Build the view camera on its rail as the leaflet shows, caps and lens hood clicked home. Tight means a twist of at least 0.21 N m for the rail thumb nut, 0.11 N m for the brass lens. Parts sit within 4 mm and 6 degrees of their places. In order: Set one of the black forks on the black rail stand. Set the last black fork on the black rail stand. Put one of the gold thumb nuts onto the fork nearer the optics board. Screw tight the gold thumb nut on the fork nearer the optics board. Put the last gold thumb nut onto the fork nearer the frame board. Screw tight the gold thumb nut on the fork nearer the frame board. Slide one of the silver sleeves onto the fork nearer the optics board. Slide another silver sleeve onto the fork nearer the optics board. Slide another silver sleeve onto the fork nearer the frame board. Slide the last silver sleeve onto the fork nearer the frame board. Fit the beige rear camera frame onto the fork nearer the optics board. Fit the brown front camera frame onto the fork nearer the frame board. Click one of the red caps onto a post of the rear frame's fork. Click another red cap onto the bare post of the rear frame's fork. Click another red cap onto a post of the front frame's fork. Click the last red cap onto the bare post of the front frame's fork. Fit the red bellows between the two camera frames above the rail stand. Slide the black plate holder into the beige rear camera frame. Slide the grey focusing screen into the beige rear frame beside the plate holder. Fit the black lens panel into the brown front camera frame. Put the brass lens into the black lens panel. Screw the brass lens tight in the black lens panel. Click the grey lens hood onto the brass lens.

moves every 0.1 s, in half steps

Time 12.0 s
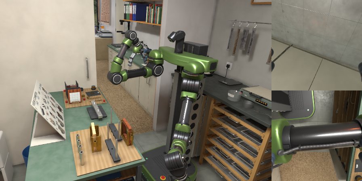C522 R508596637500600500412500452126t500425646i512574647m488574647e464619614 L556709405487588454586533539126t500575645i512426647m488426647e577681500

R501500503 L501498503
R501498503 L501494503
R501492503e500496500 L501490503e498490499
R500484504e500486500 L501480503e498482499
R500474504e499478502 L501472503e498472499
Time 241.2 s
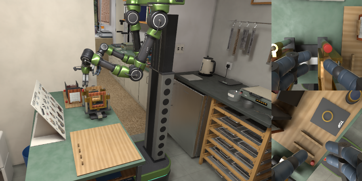C522 R418630656486599495546511588027t500477645i512522647m488522647e516602689 L414623579489599498468499595021t500520645i512482646m488481647e505599578

R577616402506500485500 L607452390508446507500
R576618403506500485500 L612458383510438508500
R572618406503500486500 L613460382509434510500i500499500
R565616414503500488500 L612462383506432511500
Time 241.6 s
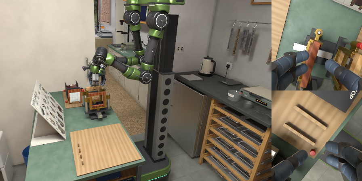C522 R431651639495600499547503588027t500477645i512522647m488522647e517601698 L432615560484599499439491579025t500522645i512480646m488479647e521603577

R555608427501500492500 L612462383504432510500
R539586451500500494500 L612462383504434512500
R523562470 L612464383502438512500
R510534487 L604466391501448509500
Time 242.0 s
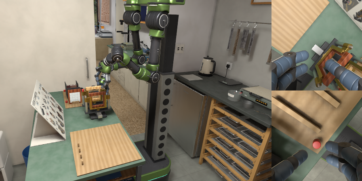C522 R439666630499600500547500588027t500477645i512522647m488522647e513601701 L451609540478597495415483550025t500522645i512479647m488479647e533604581

L593470404500460506500
L570476427498474504500
R502500501 L548484450497484501500
L526492474498492499500
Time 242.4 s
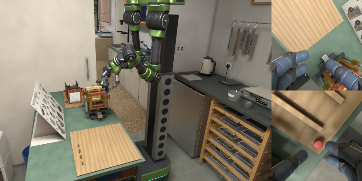C522 R439668629499600500547500588027t500477645i512522647m488522647e512602701 L464605526476597491408480533025t500522645i512479647m488479647e535604582

hold
hold
hold
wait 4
L502498505
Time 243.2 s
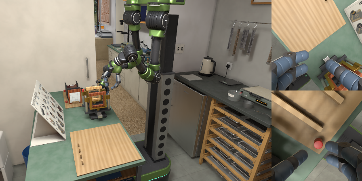C522 R439668629499600500547500588027t500477645i512522647m488522647e512601701 L465604525476597490407481532025t500522645i512479647m488479647e535604582

hold
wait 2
L502500501
hold
R502500501
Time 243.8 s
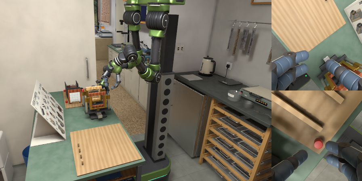C522 R439668629499600500547500588027t500477645i512522647m488522647e512601701 L465604525476597490407481532025t500522645i512479647m488479647e535604582

R501510503
R500522504
R500534506
R500538504
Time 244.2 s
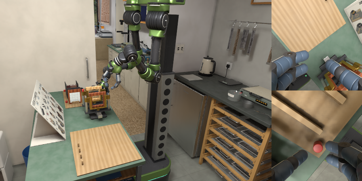C522 R439672629499600500547500588027t500477645i512522647m488522647e512602701 L465604525476597490407481532025t500522645i512479647m488479647e535604582

R501536503
R502530501500500500500t500504500i500495500m500496500
Rt500505500m500495500
Rt500505500i500495500m500495500
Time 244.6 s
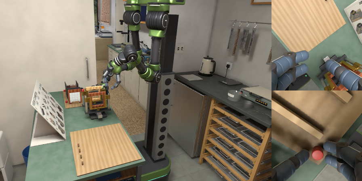C522 R439677629500600500547500588020t500481645i512518647m488519647e511602700 L465604525476597490407481532025t500522645i512479647m488479647e535604582

Rt500505500i500494500m500495500
R501500503t500505500i500495500m500495500
Rt500505500i500495500m500495500
Rt500505500i500494500m500495500
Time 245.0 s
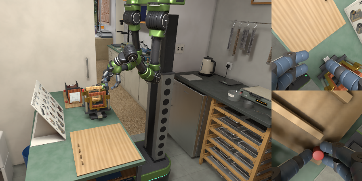C522 R439677629499600500547500588011t500485646i512513647m488514647e511602700 L465604525476597490407481532025t500522645i512479647m488479647e535604582

Rt500499500i500494500m500499500
Rt500502499i500498499m500498499
Rt500505498i500497498m500496498
Rt500510496i500496497m500494497
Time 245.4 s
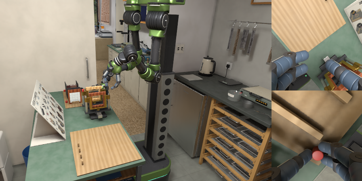C522 R439677630499600500547500588009t500486646i512511647m488513647e511602700 L465604525476597490407481532025t500522645i512479647m488479647e535604582

Rt500508497i500497498m500495498
hold
Rt500506498i500496498
R502496501m500494498
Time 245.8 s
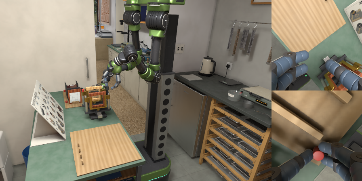C522 R439677630499600500547500588008t500487645i512511646m488513646e511602700 L465604525476597490407481532025t500522645i512479647m488479647e535604582

R502484501
R502466501
R502434501500494500500
R502402501500488500500t500507498
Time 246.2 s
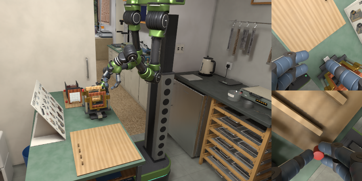C522 R439670629499600500545500589007t500487645i512511646m488513646e512602700 L465604525476597490407481532025t500522645i512479647m488479647e535604582

R502370501500480500500i500496499
R502348501500474500500i500495499m500493498
R502338494501468498500t500508497
R503336486501462498500i500494498
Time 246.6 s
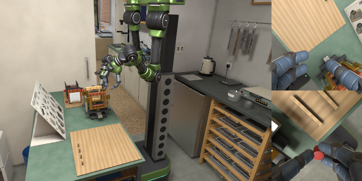C522 R439645629499600500531501595007t500488645i512511646m488513647e512602700 L465604525476597490407481532025t500522645i512479647m488479647e535604582

R507346466501462498500m500492497
R512364444501462498500t500507497
R516404412501464498500
R522448388501466498500
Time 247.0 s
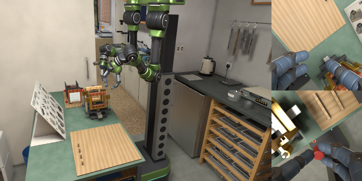C522 R440625621499600500512500599007t500488645i512511646m488513647e501604692 L465604525476597490407481532025t500522645i512479647m488479647e535604582

R524494382501472498500
R523528395500478500500
R516542429500486500500
R511544461498492499500
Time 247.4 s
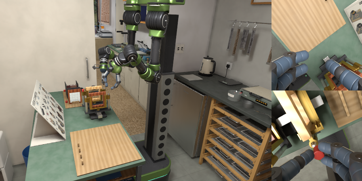C522 R444628602500600501497499600007t500488645i512511646m488513647e493604683 L465605525476597490407481532025t500522645i512479647m488479647e535605582

R505530487498496499500
hold
hold
hold
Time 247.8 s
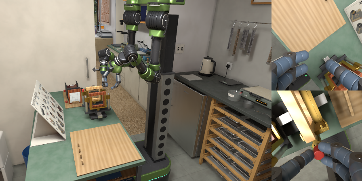C522 R444631601500600500496500600007t500488645i512511646m488513647e493604683 L465604525476597490407481532025t500522645i512479647m488479647e535604582

hold
R500502500499500493500
R498504499498500484500
R496504500498500478500
R496506500499500476500
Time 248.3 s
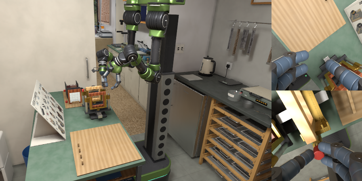C522 R444632601507600500496501600007t500488645i512511646m488513647e491604682 L465604525476597490407481532025t500522645i512479647m488479647e535604582

R496512500499500480500
R499516502
R501518503
R503514503
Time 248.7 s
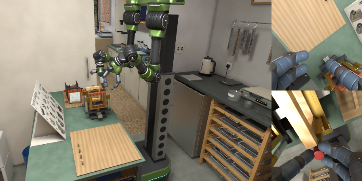C522 R444634600516599500496501600007t500488645i512511646m488513647e490604680 L465604525476597490407481532025t500522645i512479647m488479647e535604582

R501510503
hold
hold
hold
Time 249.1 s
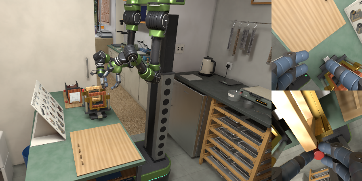C522 R444635601516599500496501600007t500488645i512511646m488513647e490604680 L465604525476597490407481532025t500522645i512479647m488479647e535604582

R502506501t500509496i500493497m500490496
R501512503t500514494i500489496m500486494
R501516503t500514493i500488495m500485493
R501516503
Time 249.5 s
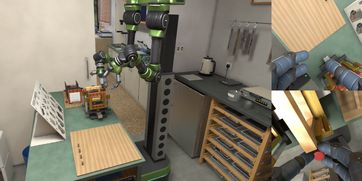C522 R444636600516599499496501600006t500489644i512510646m488513646e490604680 L465604525476597490407481532025t500522645i512479647m488479647e535604582

R501510503t500514494
R501502503
R501496503
R501492503
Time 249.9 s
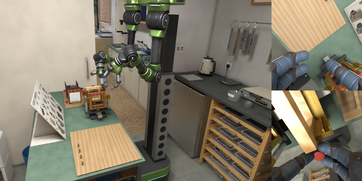C522 R444636601516599499496501600006t500489644i512510646m488513646e490604680 L465604525476597490407481532025t500522645i512479647m488479647e535605582

R501492503
hold
hold
hold
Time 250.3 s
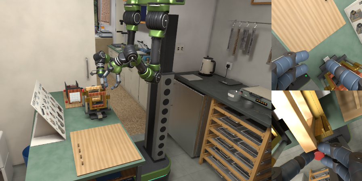C522 R444636601516599500496501600006t500488645i512510646m488513646e490604680 L465604525476597490407481532025t500522645i512479647m488479647e535605582

Rt500507497i500495498m500492497
Rt500500499i500499500m500499500
Rt500498500i500502500m500501500
Rt500497500i500503500m500503500
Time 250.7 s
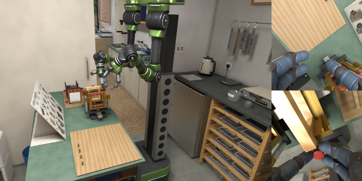C522 R444636601516599499496501600009t500486645i512511647m488514647e490604680 L465604525476597490407481532025t500522645i512479647m488479647e535604582

R502496501t500497500i500504499m500504499
Rt500494500i500508499m500506499
Ri500507500m500506500
Rt500495501m500503501
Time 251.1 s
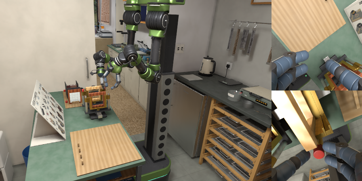C522 R444635600516599499496501600020t500481645i512518646m488519646e490604680 L465604525476597490407481532025t500522645i512479647m488479647e535604582

hold
hold
R501492503
R499480502
R492458503
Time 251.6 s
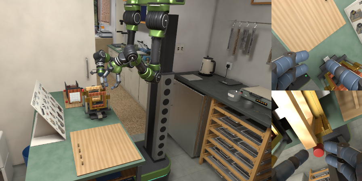C522 R443633601516599500496501600024t500479646i512520646m488520647e490604680 L465604525476597490407481532025t500522645i512479647m488479647e535604582

R486434507502504501500
R465420523501508503500
R439420544501512503500
R413432566501518503500t500499500i500502501m500501500
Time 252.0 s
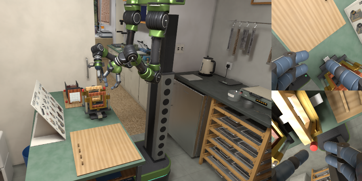C522 R436621605514599499501501600024t500479646i512520646m488520647e486604677 L465604525476597490407481532025t500522645i512479647m488479647e535604582

R393450582501522503500
R383470593500526504500
R377484597502528505500t500499500i500501500
R376494599501530507500
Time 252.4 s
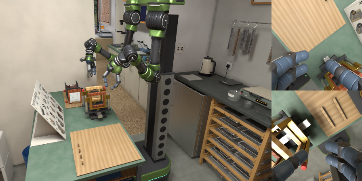C522 R419616618513599497514501599026t500478646i512521647m488521647e479603676 L465604525476597490407481532025t500522645i512479647m488479647e535605582

R373498600503532508500
R373500600503534508500
R373500600503536508500
R374498598503536508500
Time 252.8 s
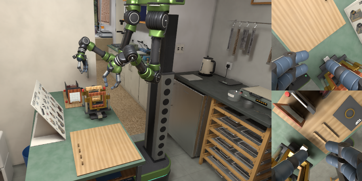C522 R394616636508600496536501593027t500477646i512522647m488521647e470601677 L465604525476597490407481532025t500522645i512479647m488479647e535604582

R374498598506536507500
R374500598506536507500
R374500598506536507500
R376500599506534507500
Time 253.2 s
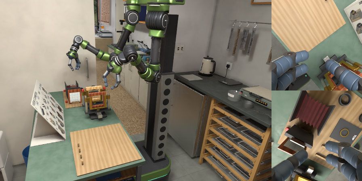C522 R372616652505600497554500584027t500477646i512522647m488521647e458597680 L465604525476597490407481532025t500522645i512479647m488479647e535605582

R374500598506532507500
R374502598504530506500
R374508598504528506500
R383518591504524506500
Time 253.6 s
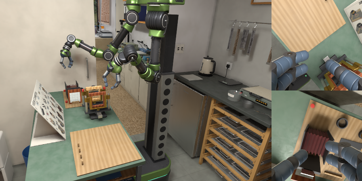C522 R351616669502600499568499573027t500477646i512522647m488521647e445590684 L465604525476597490407481532025t500522645i512479647m488479647e535605582

R397532579504518506500
R422540559502514505500
R453540537
R478532517501506503500
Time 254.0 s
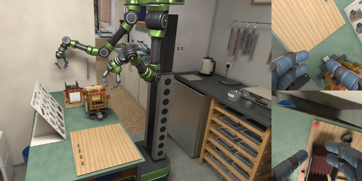C522 R338623679501600500573500568027t500477646i512522647m488521647e436584687 L465604525476597490407481532025t500522645i512479647m488479647e535605582

hold
hold
R503500499
hold
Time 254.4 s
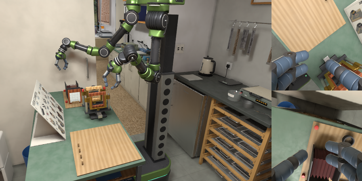C522 R337624679500600500574500567027t500477646i512522647m488521647e435584688 L465604525476597490407481532025t500522645i512479647m488479647e535604582

hold
hold
R503506499e498506499 L502506501e499506497
R503518499e498518499 L503518499e499520497
R503532499e498534499 L503534499e499536497
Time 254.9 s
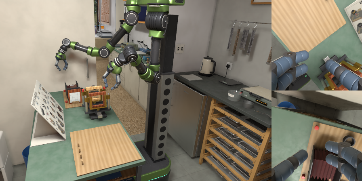C522 R337627679500600500574500567027t500477646i512522647m488521647e436585688 L465606525476597490407481532025t500522645i512479647m488479647e535606582

R502546501e498546499 L503548499e500546500
R502560501e500552500 L502560501e502552505
R502562501e500554500 L502562501e504554506
R504558502e500554500 L504558502e501554503
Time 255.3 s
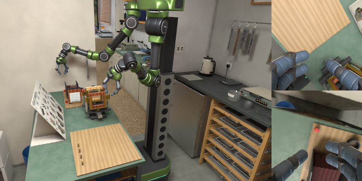C522 R337637679500600500574500567027t500477646i512522647m488521647e436593688 L465616525476597490407481532025t500522645i512479647m488479647e536614583

R504552502e498552499 L504554502e500554500
R504550500e498552499 L504552500e499554497
R503550499e498552499 L503552499e499554497
R503554499e498552499 L503554499e498554499
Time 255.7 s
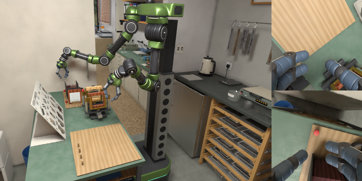C522 R337645679500600500574500567027t500477646i512522647m488521647e436602688 L465624525476597490407481532025t500522645i512479647m488479647e536623583

R502552501e498552499 L502552501e499554497
R502552501e498552499 L502552501e499554497
R502550501e498552499 L502552501e499554497
R503550499e498552499 L503552499e499554497
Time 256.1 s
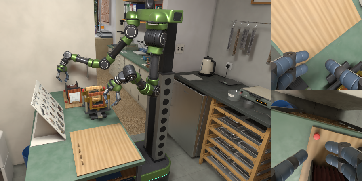C522 R337655679500600500574500567027t500477646i512522647m488521647e436612688 L465635525476597490407481532025t500522645i512479647m488479647e536632583

R503546499e498552499 L503548499e497554497
R503538499e496550498 L503540499e493554491
R502524501e496536498 L502526501e495538491
L502512501
